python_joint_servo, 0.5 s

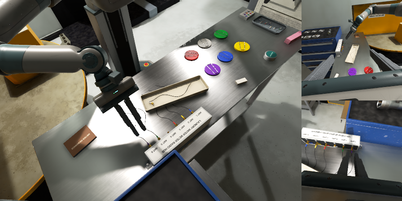R joints 91 66 -100 117 -131 62 68, 677 -391 85, 64 -5 -77, -8 -100 0, 17. L joints 59 32 -17 85 -70 96 -42, 646 163 292, -6 -92 -38, -100 4 5, 128. Torso joints 676. Camera 901 -471 600, -46 30 -84, 67 74 -10
right.servo_j([1.586, 1.150, -1.752, 2.042, -2.291, 1.075, 1.191])
right.gripper.move(0.017)
left.servo_j([1.026, 0.551, -0.305, 1.492, -1.216, 1.678, -0.730])
left.gripper.move(0.128)
torso.move(0.676)

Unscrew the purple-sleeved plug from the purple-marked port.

right.servo_j([1.467, 1.251, -1.737, 1.818, -1.877, 0.508, 0.978])
left.servo_j([1.026, 0.551, -0.305, 1.491, -1.216, 1.679, -0.730])
